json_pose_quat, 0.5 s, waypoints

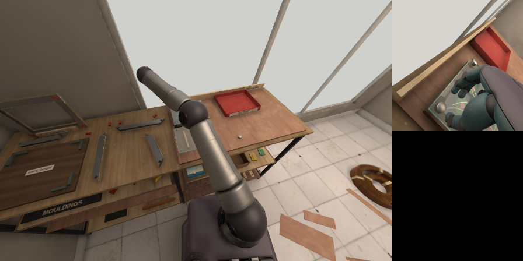R 682 265 101, 0 0 -100, 47 -88 0, 33, tips 15 23 124, 24 71 126, 6 71 125, -10 40 66, -21 39 60. Base. Camera 20 152 613, 64 -3 -77, -5 -100 0
{"arm": {"position": [0.682, 0.265, 0.101], "rotation": [0.001, 0.970, 0.243, -0.003], "gripper": 0.033, "thumb": [0.015, 0.023, 0.124], "index": [0.024, 0.071, 0.126], "middle": [0.006, 0.071, 0.125], "ring": [-0.010, 0.040, 0.066], "little": [-0.021, 0.039, 0.060]}, "base": [0.000, 0.000, 0.000]}

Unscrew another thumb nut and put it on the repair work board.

{"arm": {"position": [0.686, 0.273, 0.095], "rotation": [0.000, 0.974, 0.227, -0.001], "thumb": [0.015, 0.023, 0.125], "index": [0.023, 0.071, 0.126]}}
